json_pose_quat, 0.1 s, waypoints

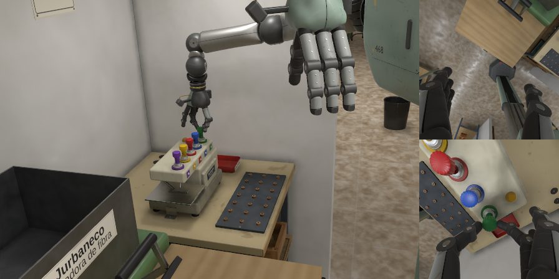R 507 -639 235, 1 -1 -100, 53 -85 1, 24, tips 0 -21 144, 23 79 145, 0 21 147, -23 82 144. L 443 300 624, 0 0 -100, 0 -100 0, 126, tips 0 76 145, 23 -74 147, 0 -74 147, -23 -74 147. Base. Camera 678 895 803, -12 -92 -37, -99 16 -7
{"right": {"position": [0.507, -0.639, 0.235], "rotation": [0.007, 0.961, 0.278, 0.001], "gripper": 0.024, "thumb": [0.000, -0.021, 0.144], "index": [0.023, 0.079, 0.145], "middle": [0.000, 0.021, 0.147], "ring": [-0.023, 0.082, 0.144]}, "left": {"position": [0.443, 0.300, 0.624], "rotation": [0.000, -1.000, 0.000, 0.001], "gripper": 0.126, "thumb": [0.000, 0.076, 0.145], "index": [0.023, -0.074, 0.147], "middle": [0.000, -0.074, 0.147], "ring": [-0.023, -0.074, 0.147]}, "base": [0.000, 0.000, 0.000]}

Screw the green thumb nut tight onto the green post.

{"right": {"position": [0.507, -0.638, 0.237], "rotation": [0.006, 0.960, 0.280, 0.001], "gripper": 0.029, "thumb": [0.000, -0.025, 0.144], "index": [0.023, 0.089, 0.139], "middle": [0.000, 0.023, 0.146], "ring": [-0.023, 0.091, 0.138]}, "left": {"rotation": [0.000, -1.000, 0.000, 0.000]}}
